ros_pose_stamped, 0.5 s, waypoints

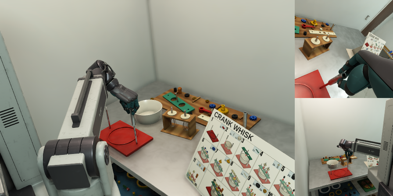R 396 334 1057, 2 1 -100, 64 -77 1, 8, tips 15 35 122, 23 59 122, 6 57 123, -8 29 65, -17 31 56. Base. Camera -70 -682 1701, 42 78 -47, 84 -53 -11
pose: {position: {x: 0.3964, y: 0.3339, z: 1.0570}, orientation: {x: 0.940, y: 0.340, z: 0.009, w: 0.000}}
gripper: {position: 0.0085}
thumb: {thumb_x: 0.0145, thumb_y: 0.0347, thumb_z: 0.1217}
index: {index_x: 0.0231, index_y: 0.0592, index_z: 0.1222}
middle: {middle_x: 0.0058, middle_y: 0.0571, middle_z: 0.1230}
ring: {ring_x: -0.0080, ring_y: 0.0285, ring_z: 0.0646}
little: {little_x: -0.0170, little_y: 0.0312, little_z: 0.0565}
base: {forward: 0.0000, left: 0.0000, turn_left: 0.000}

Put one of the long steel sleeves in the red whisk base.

pose: {position: {x: 0.3967, y: 0.3336, z: 1.0036}, orientation: {x: 0.940, y: 0.340, z: 0.009, w: 0.001}}
gripper: {position: 0.0000}
thumb: {thumb_x: 0.0140, thumb_y: 0.0480, thumb_z: 0.1167}
index: {index_x: 0.0225, index_y: 0.0541, index_z: 0.1213}
middle: {middle_x: 0.0054, middle_y: 0.0485, middle_z: 0.1190}
ring: {ring_x: -0.0082, ring_y: 0.0285, ring_z: 0.0639}
little: {little_x: -0.0162, little_y: 0.0305, little_z: 0.0575}
base: {forward: 0.0002, left: -0.0001, turn_left: 0.000}
